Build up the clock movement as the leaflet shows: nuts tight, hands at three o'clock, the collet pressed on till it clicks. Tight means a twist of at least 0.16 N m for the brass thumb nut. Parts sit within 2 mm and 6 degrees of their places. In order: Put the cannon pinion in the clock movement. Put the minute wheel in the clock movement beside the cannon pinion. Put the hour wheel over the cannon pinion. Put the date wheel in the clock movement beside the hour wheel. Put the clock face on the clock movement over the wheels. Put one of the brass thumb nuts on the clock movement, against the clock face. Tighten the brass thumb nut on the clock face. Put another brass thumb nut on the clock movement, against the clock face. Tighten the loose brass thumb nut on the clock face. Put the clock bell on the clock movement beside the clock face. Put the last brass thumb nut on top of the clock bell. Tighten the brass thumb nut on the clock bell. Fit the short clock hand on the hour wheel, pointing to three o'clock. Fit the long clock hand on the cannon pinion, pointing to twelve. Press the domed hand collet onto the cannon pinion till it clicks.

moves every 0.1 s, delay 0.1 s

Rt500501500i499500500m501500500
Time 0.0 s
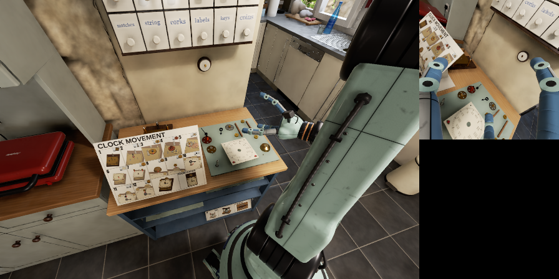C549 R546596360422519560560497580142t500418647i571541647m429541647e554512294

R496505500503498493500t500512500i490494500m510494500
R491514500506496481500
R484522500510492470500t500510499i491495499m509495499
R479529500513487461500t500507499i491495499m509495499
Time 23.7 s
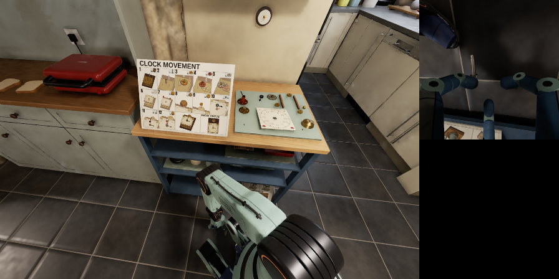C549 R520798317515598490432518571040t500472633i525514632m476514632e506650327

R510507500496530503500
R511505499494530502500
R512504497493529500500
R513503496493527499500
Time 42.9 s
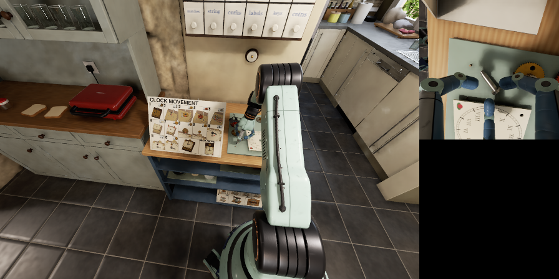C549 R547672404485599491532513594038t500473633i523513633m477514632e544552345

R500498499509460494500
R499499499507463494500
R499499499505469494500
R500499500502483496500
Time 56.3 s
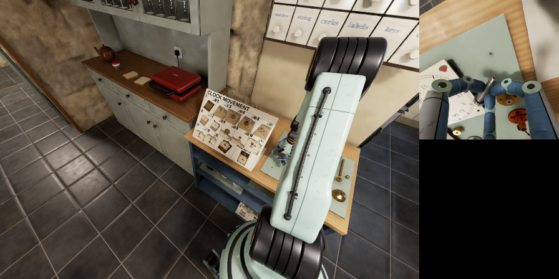C549 R596670363500600500502500600007t500484632i507506631m493506630e566534326

R507500489500503500500 B502495515
R506500490500503500500 B502495514
R506500491500503500500 B502496513
R506500492 B501497512
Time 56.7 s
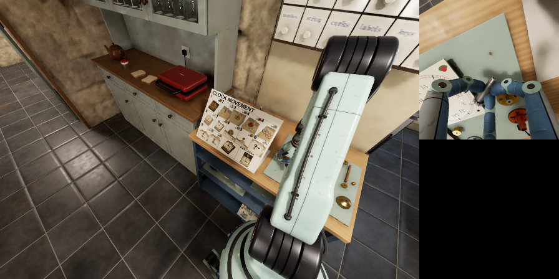C549 R599670358500600500506500600007t500484632i507506631m493506630e568533324

R505499492499502500500 B501497511
R504499492 B501497510
R503500495500501500500 B501497508
R503501496500502499500 B501498506
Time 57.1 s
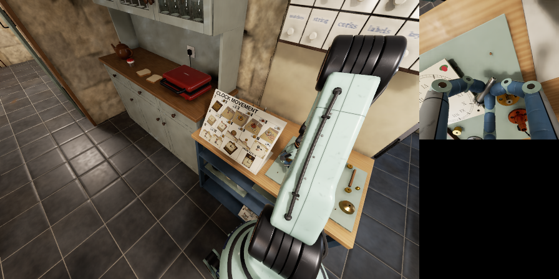C549 R601670355500600500508500600007t500484632i507506631m493506630e569533323

R502500496 B501498505
R501500497 B500499504
R501500498 B500499503
hold
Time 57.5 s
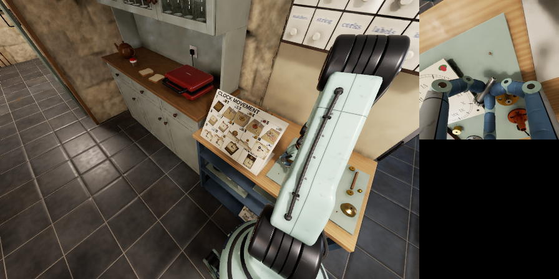C549 R602670354501600500510500600007t500484632i507506631m493506630e569532323

hold
hold
R502487502501501501500
R505476507502504502500
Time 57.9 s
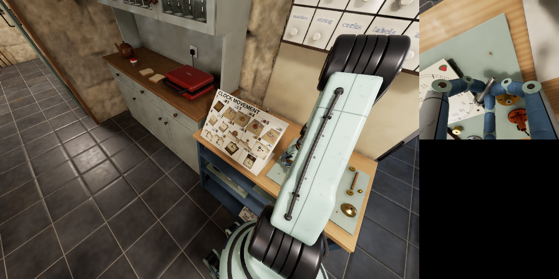C549 R602668354500600500510500599007t500484632i507506631m493506630e569531321

R513474518504510505500
R521477530507516509500
R524480537508519513500
R521481540509519515500
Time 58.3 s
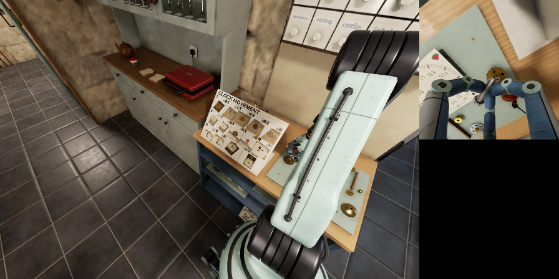C549 R610657366489599510532494595007t500484632i507506631m493506630e574531319

R514482542511517516500
R506483543512514518500
R499485545513512520500
R494487545514510521500
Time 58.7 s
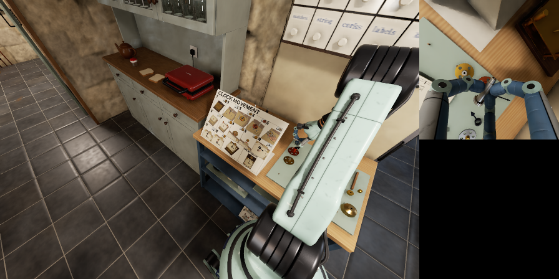C549 R612649386467590530555492583007t500484632i507506631m493506630e582538322

R489488544514508521500
R486489543515506521500
R482491542515505521500
R479493540515504521500
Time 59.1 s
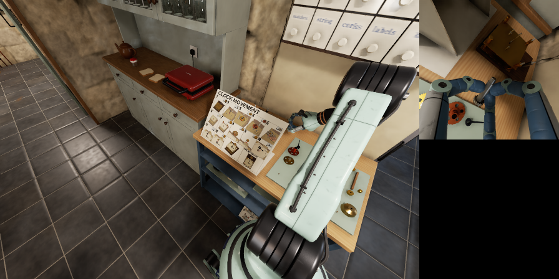C549 R606643405446568550565495576007t500484632i507506631m493506630e588548327

R477495537516503520500
R474496535516503520500
R472497533516502519500
R471498531516501518500
